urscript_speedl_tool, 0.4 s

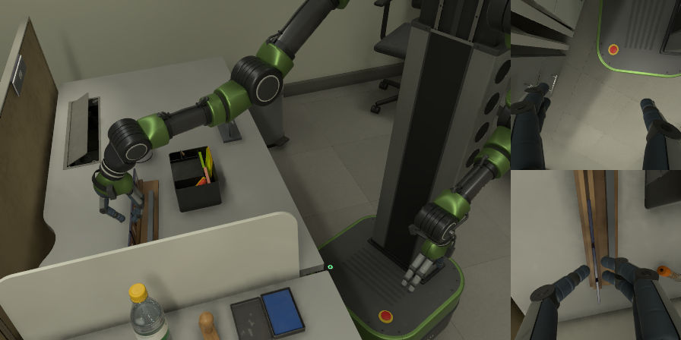R -360 801 774, 6 100 1, 98 -6 16, 16, tips 0 -17 145, 12 16 147, -12 16 147. L 420 1044 746, -14 98 -10, 79 17 59, 126, tips 0 75 145, 12 -74 147, -12 -74 147. Base. Camera 1649, -3 65 76, 100 5 0

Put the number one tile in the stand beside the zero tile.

speedl(in_tool([0.000, -0.003, 0.048, 0.00, 0.00, 0.00]), a=5) # right
rq_move(234) # right
set_thumb([0.000, 0.008, 0.000]) # right
set_index([0.000, -0.008, 0.000]) # right
set_middle([0.000, -0.008, 0.000]) # right
speedl(in_tool([0.000, 0.000, 0.000, 0.00, 0.00, 0.00]), a=5) # left
rq_move(0) # left
set_thumb([0.000, 0.000, 0.000]) # left
set_index([0.000, 0.000, 0.000]) # left
set_middle([0.000, 0.000, 0.000]) # left
set_base([0.000, 0.000, 0.000])
